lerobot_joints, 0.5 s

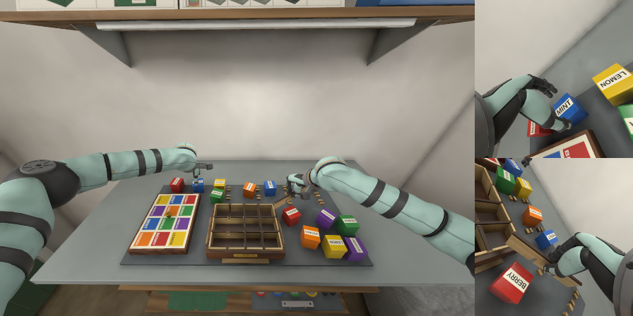R joints 62 56 -48 101 79 -74 50, 576 -167 98, 3 1 -100, 90 44 3, 2, tips 12 30 105, 19 43 106, 5 46 105. L joints 92 51 -91 76 80 -67 92, 665 212 82, 0 0 -100, -97 -25 0, 57, tips 12 -4 105, 20 -75 105, 5 -74 105. Torso joints 235. Base. Camera 159 5 538, 83 5 -56, 6 -100 -1
{"right_j1.pos": 62.4, "right_j2.pos": 56.1, "right_j3.pos": -48.4, "right_j4.pos": 100.9, "right_j5.pos": 78.6, "right_j6.pos": -74.0, "right_j7.pos": 50.1, "right_grip.pos": 2, "right_thumb_x.pos": 12.2, "right_thumb_y.pos": 30.3, "right_thumb_z.pos": 104.7, "right_index_x.pos": 19.3, "right_index_y.pos": 43.2, "right_index_z.pos": 105.8, "right_middle_x.pos": 5.4, "right_middle_y.pos": 45.7, "right_middle_z.pos": 105.3, "left_j1.pos": 92.2, "left_j2.pos": 50.7, "left_j3.pos": -91.4, "left_j4.pos": 76.4, "left_j5.pos": 80.1, "left_j6.pos": -66.8, "left_j7.pos": 92.2, "left_grip.pos": 71, "left_thumb_x.pos": 12.3, "left_thumb_y.pos": -4.3, "left_thumb_z.pos": 104.7, "left_index_x.pos": 20.2, "left_index_y.pos": -74.5, "left_index_z.pos": 105.5, "left_middle_x.pos": 5.1, "left_middle_y.pos": -74.2, "left_middle_z.pos": 105.1, "t1.pos": 234.8, "forward.pos": 0.0, "left.pos": 0.0, "turn_left.pos": 0.0}

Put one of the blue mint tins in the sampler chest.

{"right_j1.pos": 66.5, "right_j2.pos": 45.7, "right_j3.pos": -50.9, "right_j4.pos": 100.0, "right_j5.pos": 93.4, "right_j6.pos": -71.8, "right_j7.pos": 20.4, "right_grip.pos": 0, "right_thumb_x.pos": 12.7, "right_thumb_y.pos": 36.8, "right_thumb_z.pos": 103.0, "right_index_x.pos": 19.9, "right_index_y.pos": 42.9, "right_index_z.pos": 105.0, "right_middle_x.pos": 5.2, "right_middle_y.pos": 43.7, "right_middle_z.pos": 104.0, "left_j1.pos": 92.2, "left_j2.pos": 50.7, "left_j3.pos": -91.4, "left_j4.pos": 76.4, "left_j5.pos": 80.1, "left_j6.pos": -66.8, "left_j7.pos": 92.2, "left_grip.pos": 71, "left_thumb_x.pos": 12.3, "left_thumb_y.pos": -4.4, "left_thumb_z.pos": 104.7, "left_index_x.pos": 20.2, "left_index_y.pos": -75.1, "left_index_z.pos": 105.4, "left_middle_x.pos": 5.0, "left_middle_y.pos": -74.4, "left_middle_z.pos": 105.1, "t1.pos": 234.8, "forward.pos": -0.1, "left.pos": 0.0, "turn_left.pos": 0.0}
